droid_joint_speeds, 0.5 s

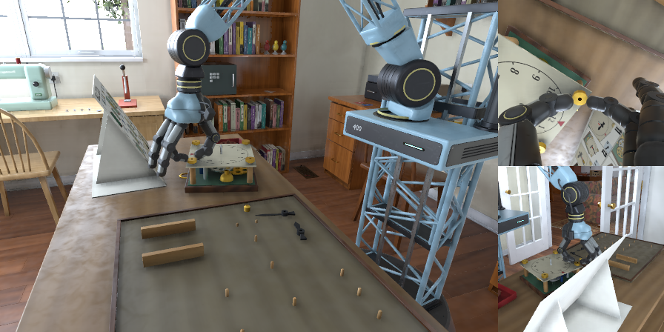R joints 24 34 19 105 -15 42 -8, 694 -109 92, 3 1 -100, 98 18 3, 19, tips 0 -24 159, 30 95 176, 0 19 161, -30 94 176. Torso joints 475. Base. Camera 912 663 396, -42 -83 -38, -89 45 2

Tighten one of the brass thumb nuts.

[0.00, 0.00, 0.00, 0.00, 0.00, 0.00, 0.00, 0.76, 0.000, -0.010, -0.002, 0.000, 0.050, -0.034, 0.000, 0.017, -0.002, 0.000, 0.049, -0.031, 0.000, 0.000, 0.000, 0.000]
